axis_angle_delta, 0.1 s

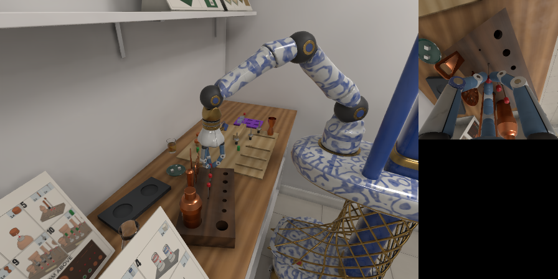R 426 419 135, 1 3 -100, -86 51 1, 7, tips 0 -10 146, 10 6 146, -11 7 146. Base. Camera 44 969 616, 50 -71 -49, -82 -57 -1

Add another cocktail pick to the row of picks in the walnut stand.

position: 0.0 0.0 -1.3; rotation: 0.38 -0.92 -0.08 0.1; gripper: 0.0; thumb: 0.0 0.8 -0.4; index: -1.0 -0.6 -0.6; middle: 1.1 -0.6 -0.6
base: 0.0 0.0 0.0
